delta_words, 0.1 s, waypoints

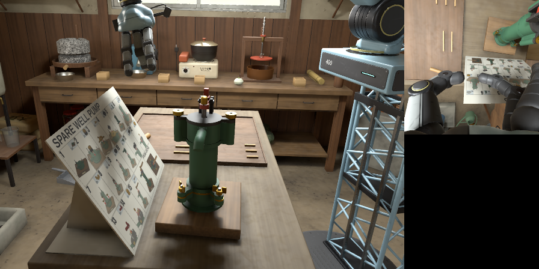R -148 187 967, 25 96 -9, -3 -8 -100, 28, tips 0 -27 158, 30 125 156, 0 24 160, -30 125 157. Base. Camera 1392, 1 37 93, 100 -2 0

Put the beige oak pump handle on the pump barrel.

R left 30 down 10 away 50 tipnear 2 cw 21 tipright 3 open 1t500500500i500500501m500500500r500500500 B500500500
